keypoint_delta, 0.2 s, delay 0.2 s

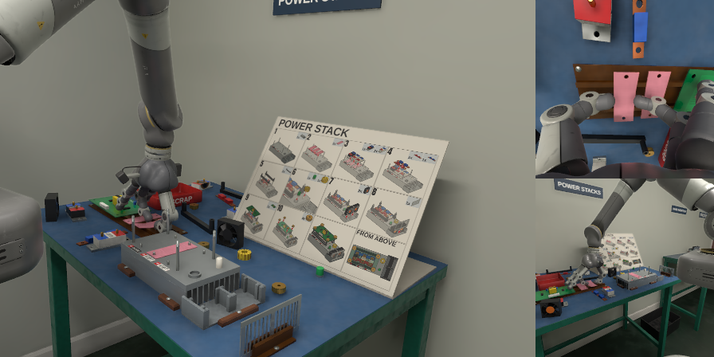R -262 377 1008, -9 99 9, -70 -12 71, 28, tips 0 -27 158, 30 118 162, 0 24 160, -30 119 162. Base. Camera 391, 1 24 97, 100 -6 0

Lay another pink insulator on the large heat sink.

R500498500497500503503501497t500501500i500497502m500497499r500499501 B500500500
